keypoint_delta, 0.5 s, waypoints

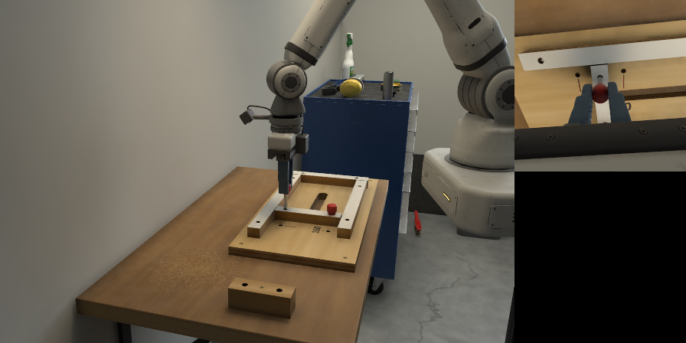R 59 346 1003, 1 100 0, 31 -1 95, 19. Base. Camera 439, 0 30 95, 100 0 0

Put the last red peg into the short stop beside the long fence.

R500524500505500517493500482 B500500500
